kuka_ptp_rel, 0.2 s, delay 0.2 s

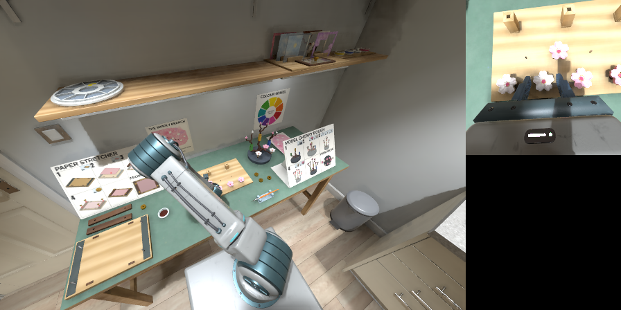R joints -36 55 -30 135 -16 -43 -141, 514 51 35, 59 3 -81, 4 -100 -1, 52. Torso joints 597. Camera -1 117 813, 66 -29 -69, -41 -91 0

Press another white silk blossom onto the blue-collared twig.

PTP_REL {A1 -0.03, A2 0.01, A3 0.02, A4 -0.08, A5 0.02, A6 0.11, A7 0.02}
GRIP(12.0)
